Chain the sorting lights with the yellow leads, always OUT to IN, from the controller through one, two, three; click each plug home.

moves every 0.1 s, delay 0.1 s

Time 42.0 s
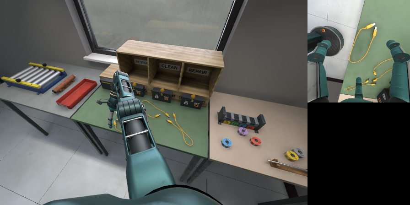C547 R444652366500600500550500587148t500416653i573542653m427542653e474586319 E530547

hold
R506505505503499500500t500506500i495497500m505497500
R515512513507498501500t500512500i490494500m510494500
R524520520511498502500i490494500m510494500
R529524524513497502500t500509500i491495500m509495500
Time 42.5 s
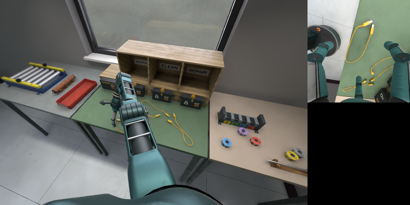C547 R448656370499600507548494587135t500424653i565538653m435538653e476590319 E530547

R533527527515497502500t500506500i491495500m509495500
R535529530517497502500t500505500i491495500m509495500
R538530528518495502500t500505500i491495500m509495500
R540528525519494501500t500507500i491495500m509495500
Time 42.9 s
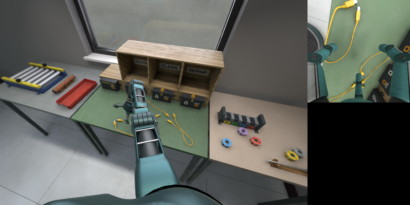C547 R460666381495596526546479586115t500432653i556532653m444532653e485601317 E530547

R539523514518493499500t500508500i490495500m509495500
R538515499516491496500t500508500i490494500m510494500
R538509487514489494500t500508500i490494500m510494500
R539504477514488492500t500508500i490494500m510494500
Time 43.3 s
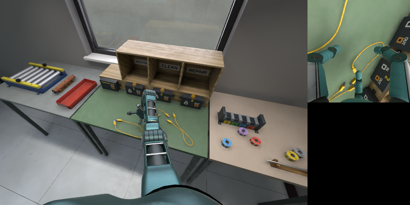C547 R479676386492586551533454582090t500442653i544525653m456526653e494617308 E530547

R541501470515487491500t500508500i490494500m510494500
R544500465515485490500t500508500i489494500m511494500
R547499463516484489500t500511500i489494500m511494500
R548499463516484488500t500512500i489493500m511493500
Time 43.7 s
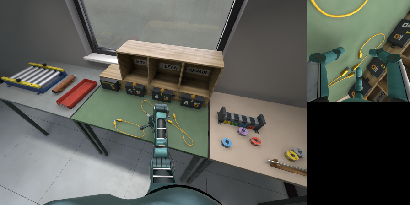C547 R498677374490574567509434575065t500452653i532519653m468519653e502636287 E530547

R548500462516484488500t500512500i490494500m510494500
R548499463516484488500t500513499i494497499m505497499
R548500462516484488500t500513499i496498499m504498499
R545501460514484487500t500503499i496497498m504497498
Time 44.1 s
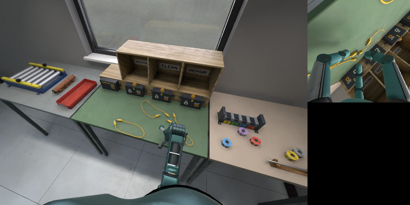C547 R516676360485560578483420558041t500465653i522513653m478513653e507647264 E530547

R542501458511485486500t500509496i485491493m516491493
R537502455506486484500t500503500i500500501m501500500
R533504451502488482500t500502501i503502502
R529505449499489480500t500500502
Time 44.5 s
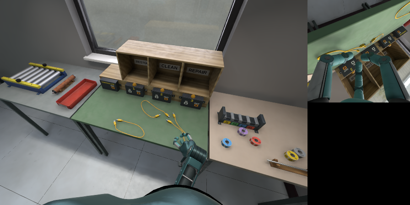C547 R534676342477551583456419538020t500475650i513507649m487507649e505649247 E530547

R527505448498490479500t500501500i498499499m502499500
R527504448498490480500t500512495i484491491m515491492
R526504450497491481500t500500501i501500500m499500500
R524505454497492482500t500499501m494503502
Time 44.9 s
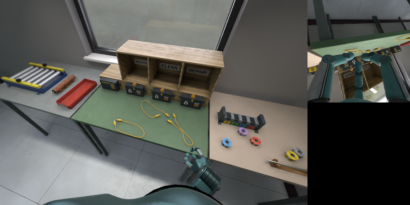C547 R547678319480559579429436530021t500477651i515509650m485509650e497650238 E530547

R521505458497492483500t500495503i510506505
R519504464498493486500t500499501
R515503470498494488500
R509502482
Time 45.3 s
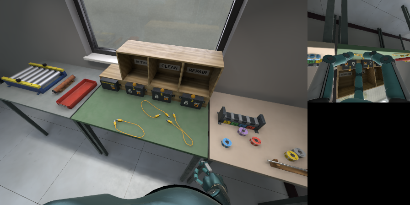C547 R558680299487566574412459522030t500476653i520511652m480512652e490649236 E530547

R503501494499499497500
hold
R500500501500500500500
hold
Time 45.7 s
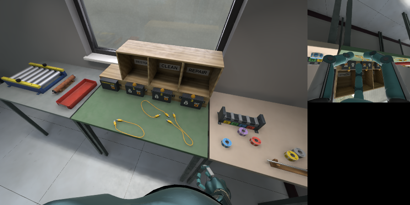C547 R559681296489567573409463520030t500477653i520512653m480512652e488649237 E530547

R500500500
B502500504
B505500510
B508500519
B511500528
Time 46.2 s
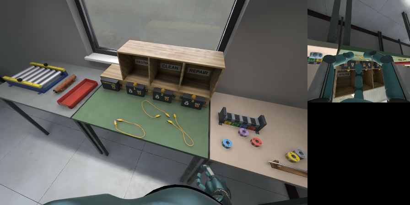C546 R559681296489567574409463520030t500477653i520512653m480512652e488649237 E530547

R500500501 B515501536
B519501543
B522501549
B524501555
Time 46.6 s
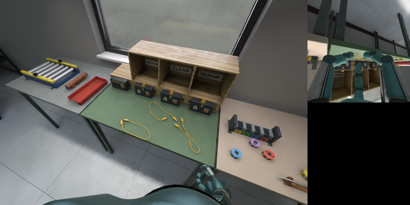C547 R559680296489567574409463520030t500477653i520512653m480512652e488649237 E530547

B527502562
R499500501 B529502567
B531502571
B533502574
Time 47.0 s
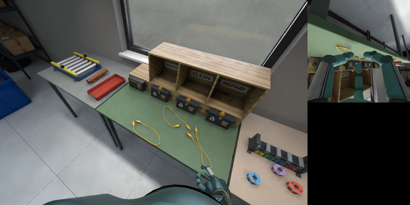C547 R559681296489567574409463520030t500477653i520512653m480512652e488649237 E530547

R500500501 B535503579
B535503581
B536503582
B536503581
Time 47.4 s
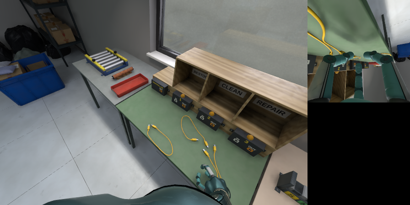C547 R559681296489567573409463520030t500477653i520512653m480512652e488649237 E530547

B536503582
B536503582
B535503580
B534503577
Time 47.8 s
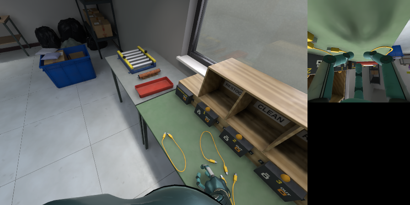C547 R559681296489567573409463520030t500477653i520512653m480512652e488649238 E530547

B532503573
B531503569
B529502564
B526502558
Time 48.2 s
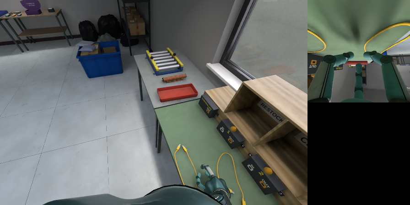C547 R559681296489567573409463520030t500477653i520512653m480512652e488649236 E530547

B523502554
B520502548
B518501540
B515501532
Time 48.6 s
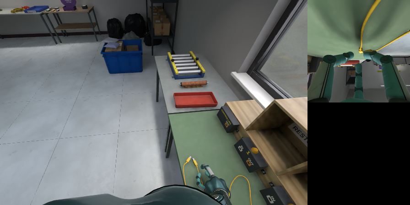C547 R559681296489567573409463520030t500477653i520512653m480512652e488649237 E530547

R500500499 B511501526
B507501519
B503501511
R500499498
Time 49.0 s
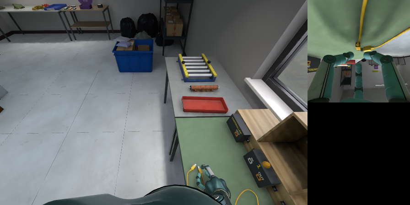C547 R559681296489567573409463520030t500477653i520512653m480512652e488649236 E530547

hold
hold
hold
hold
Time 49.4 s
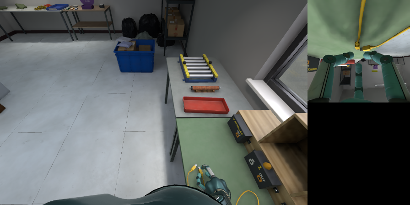C547 R559680296489567574409463520030t500477653i520512653m480512652e488649237 E530547

hold
R500500500
hold
hold
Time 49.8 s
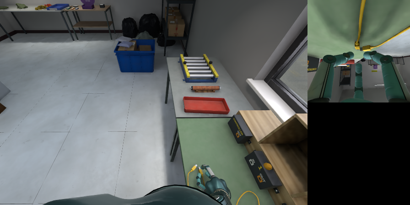C547 R559681296489567573409463520030t500477653i520512653m480512652e488649237 E530547

B500500500 E493501
E474504
E444508
E411512
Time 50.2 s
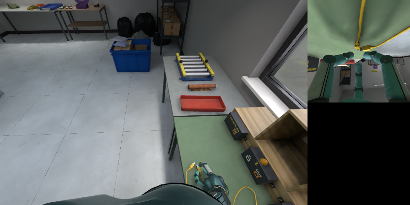C547 R555680299485567573408463515030t500477653i520512653m480512652e488649236 E527547

E382516
E361520
E350522
E349522
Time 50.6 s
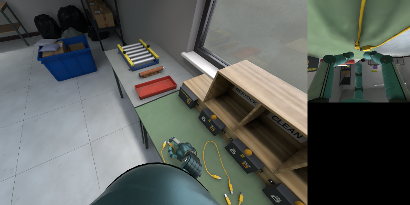C550 R522679319456567560410463476030t500477653i520512653m480512652e486647234 E503551

E360520
E381517
E410512
E445507
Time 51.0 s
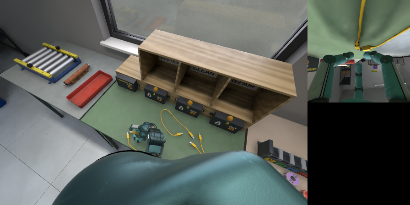C556 R461678318429567520444463426030t500477653i520512653m480512652e486646229 E465556

hold
hold
hold
hold
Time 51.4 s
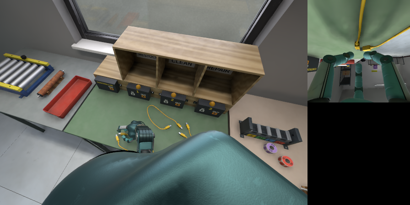C557 R450677313426567510455463419030t500477653i520512653m480512652e487645228 E457557

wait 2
R497509502
R495518504500501500500t500503500i497498500m502499500
R495519504t500503499i497498499m502499499
R497516503t500507497i492495496m507496497
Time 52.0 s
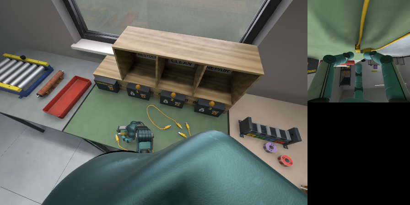C557 R449680314426567510455463419030t500477653i520512653m480512652e487645228 E457557

R498511501t500504500i496498500m503498500
R500506500t500503501m502499501
R500503500i499500502m501500502
Rt500497501i497498501m502499501
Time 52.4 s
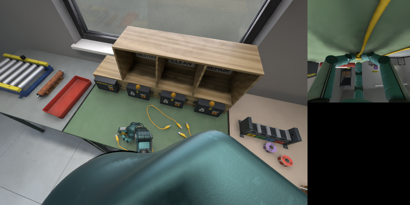C557 R448686315426567511454463419019t500482651i514508651m484509651e487645228 E457557

Ri501500500m504498500
Rm504498500
Rm504497500
Rm504498500
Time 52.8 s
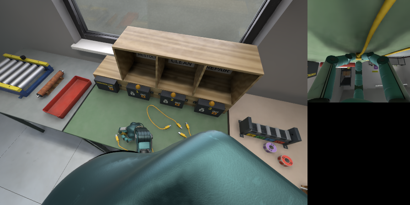C557 R448686315426567511454463419017t500483652i514508653m486508652e487645229 E457557

Rm504497500
Rm505497500
hold
Rt500501500i497498499m504498498
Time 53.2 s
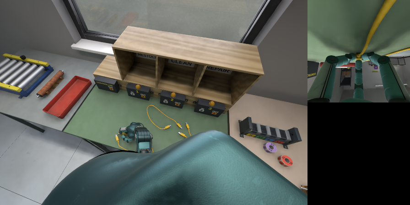C557 R448686315426567511454463419014t500483652i515509652m490506653e487645229 E457557

R500500500t500505498i493496496m507496495
R499492501499501501500
R498483504498503503500
R496480510496507506500t500505498i493496497
R494484516494510510500t500506498i493495497
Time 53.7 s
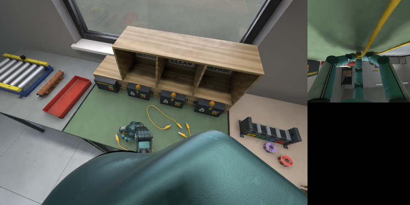C557 R447682315425565512453461421008t500484651i513507651m496503650e487646229 E457557

R491488521492513514500t500507497i492494496m503498499
R489491524490516517500t500508496i491494495m504497498
R487493526489517518500t500509496i490493494m505497498
R487494526489517518500i489492494m505497497
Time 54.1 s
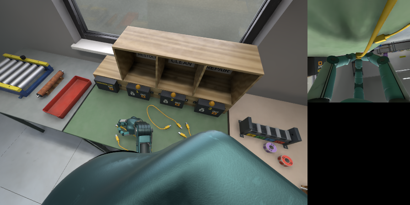C557 R443676324417552520449443436007t500484651i513507651m496502650e486646236 E457557

R487494525489518518500t500510495i488491493m506496496
R487495524489518518500i488491493
R487497522490518518500i489491493m504497497
R486499521490518517500i489491494m504497498
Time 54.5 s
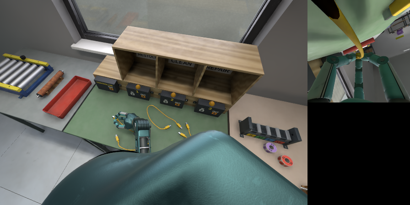C557 R437673336412533535454421460006t500485651i512507651m497502650e486646243 E457557

R485500520490519517500i489491493m503498498
R485500519490519518500i489491493
R485501519490519518500i488490492m504497497
R485501519490518517500i490490493m503498498
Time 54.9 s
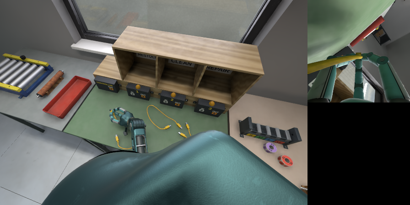C557 R431673345418517555470406484006t500485651i512507651m497502650e485646245 E457557

R485501520490518517500i490490493
R486501521490519518500i490490493m503498499
R486502523490519518500t501510495i490490493m502498499
R485502524490518518500t501510495i490489493m502498499
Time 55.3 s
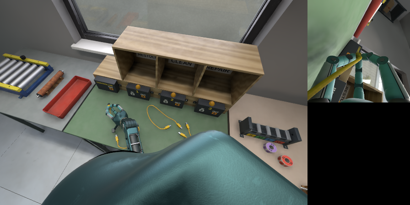C557 R426673353431508572490400502006t500485651i512507651m496502650e483646250 E457557

R485502525490518518500t501511495i489489492m503497498
R486502526490518518500t501511494i489489491m503498498
R487502526491518518500t501512493i487487490m505496497
R488503525491517517500t501511494i489488492m502498499
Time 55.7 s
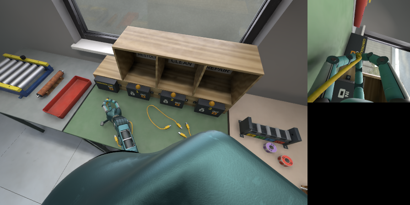C557 R420674364452504587520403515006t500485651i512507651m496502650e478644258 E457557

R490504524492515515500t501511494i489488492m502498499
R493505523493512511500t501511495i490489493m501499500
R498507522495507507500i490488492m501498499
R502508519498503503500i489488492m501498499
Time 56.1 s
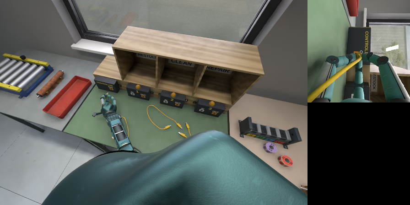C557 R415675376474506596547414518006t500485651i512507651m496502650e471641268 E457557

R503506511499502501500t501511494i489488492m501498499
Rt501511494i489488492
Rt501511494i489488492
Rt501511494i489488492
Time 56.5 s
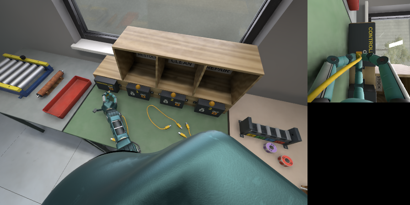C557 R416678381478508597551416518006t500485651i512507651m496502650e468638274 E457557

Rt501511494i489488492
Rt501511494i489487492
R501500503t501511494i489487492
R502500506501500501500t501511494i489487492
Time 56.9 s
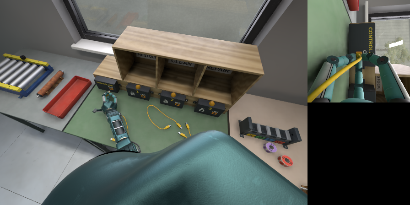C557 R416678381478508597550416518006t500485651i512507651m496502650e468638274 E457557

R503500508t501511494i489487492
R503501509t501511495i489487492
R503500509t501511495i489487492
R503500507t501511495i489487492
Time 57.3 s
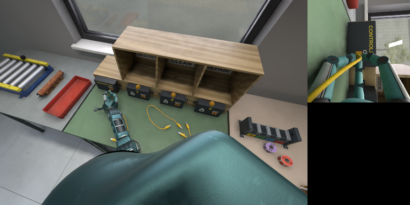C557 R417678385477507597551416518006t500485651i512507651m496502650e468637277 E457557

R502500506t501511494i489487492
R501500506t501511494i489487492
R501499505t501511494i489487492
R501500503500501501500t501513494i488486491m502498499
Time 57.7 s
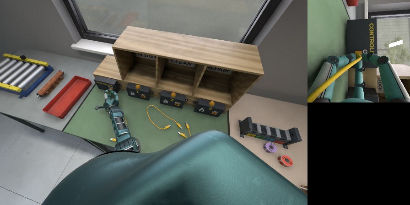C557 R418678387477507597551416518006t500485651i512507651m496502650e467636279 E457557

R501500503t501514493i486485489m504497498
Rt501515492i484484488m505496497
R501499503500500500500t501515492i484484488m505496497
Rt501515492i485484488m505496497
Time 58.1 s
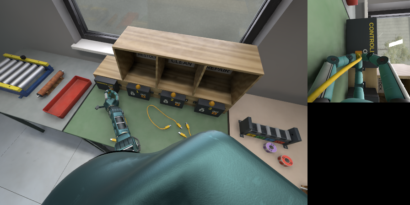C557 R418678388478507597552416517005t500485651i512507651m496502650e467635280 E457557

Rt501514492i485484488m504496497
Rt501514492i485484488m504497498
R499500503499503500500t501523485i475479478m515491489
R498501504497507501500t501528480i469476470m521487483
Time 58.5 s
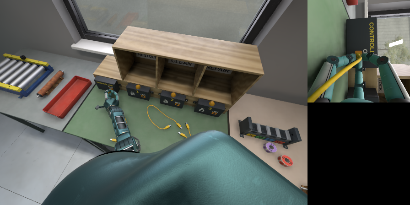C557 R418678388478507597552416518005t500485651i512507651m497502650e467635280 E457557

R498501505496508501500t501529480i469476470m521487483
R498501507497506501500t501528480i469476470m521487483
R499502509t501527482i469476470m520487484
R499501511t501527482i470476471m520488484
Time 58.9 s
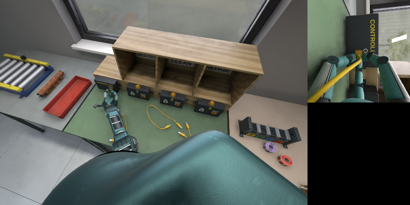C557 R418678389486510599554417516004t500486650i512507650m498501649e465634282 E457557

R499501513t501527482i470476471m519488485
R499501515t500525485i468482474m528484473
R498500516
R497499516
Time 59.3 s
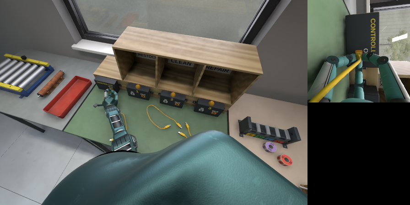C557 R418678390487510599554417516003t500486650i512507650m498501649e464633284 E457557

R495499515499500500500t500525484m524486476
hold
Rt500522486m520488481
hold
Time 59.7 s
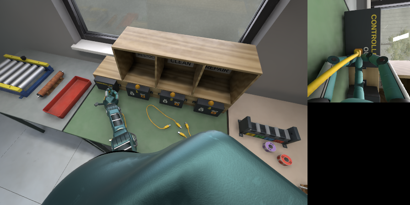C557 R418678392487512599554418517003t500488649i511506650m504498644e463632285 E457557

hold
R494500507
R496499504m519489481
R497499504t500516491i476486483m511494490
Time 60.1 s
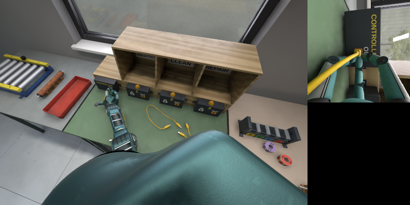C557 R419678392487512598554418517003t500488649i511506650m504498644e463633284 E457557

R497499503499500501500t500503499i492495496m494504502
Rt500494503i504502502m481511508
R496499503499500501500t500493503i506503502m480511508
R495498502498500500500t500492504
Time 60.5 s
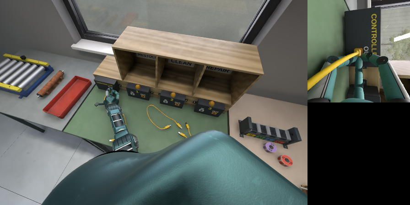C557 R420678391487513598555418518003t500488650i512507651m497502647e465634283 E457557

R493498500499501500500t500491504i504503501
R492498496500502500500t500494502i502501501m492505503
R493499492499503500500t500499500m493504503
R493501489499503499500t500501499m497502501
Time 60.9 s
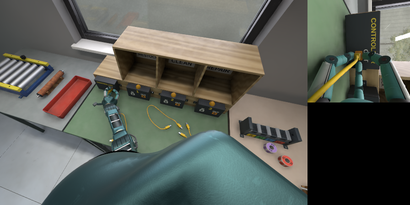C557 R418678390488514598555418518022t500479653i517510652m485509652e465634282 E457557

R493501489499503499500t500502499m500500501
R493501488499503499500i499500500m501499500
R493501489500502499500t500503500i497498500m503498500
R494501492500502499500t500505500i495497499m506497499
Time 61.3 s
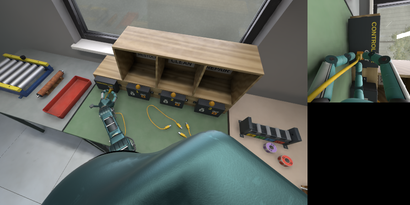C557 R415678385493516598555418517023t500480652i517510653m482510653e463635278 E457557

R496499495t500505500i495497499
R498499497t500505500i495497500m505497500
Rt500505500i496498500m504498500
Rt500505500i496498500m504498500
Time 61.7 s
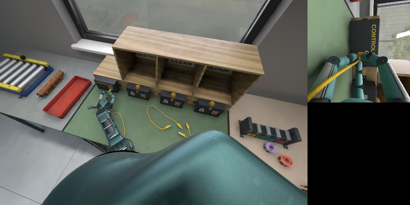C557 R414678383495516599554418516012t500486652i512507652m488507652e462635277 E457557

Rt500505500i495497500m505497500
Rt500505500m501500500
Rt500506500i495497500
Rt500507499i494497499
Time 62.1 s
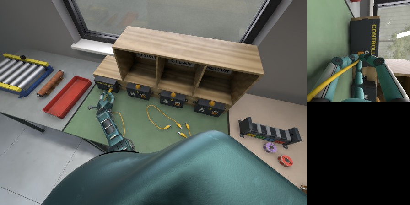C557 R414678382495516599554418516004t500490654i508505653m490506654e462635277 E457557

Rt500504498i497498499m502499499
Rt500510495i489494494m510494496
R501500502
R501499504500501500500
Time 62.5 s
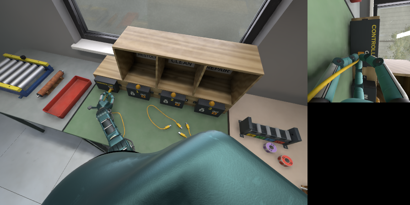C557 R413679382495516599554418516001t500490654i508505654m493504652e462635277 E457557

R502499505m507496496
R502498507500501500500
R503498510
R504497512
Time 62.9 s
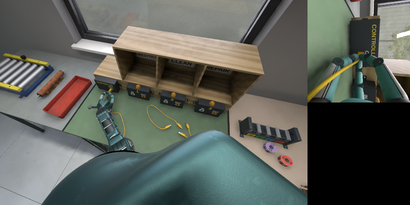C557 R414678383496517599554417516001t500490654i508505654m493504652e462635278 E457557

R504497513
R505497515
R504497516
R504497517
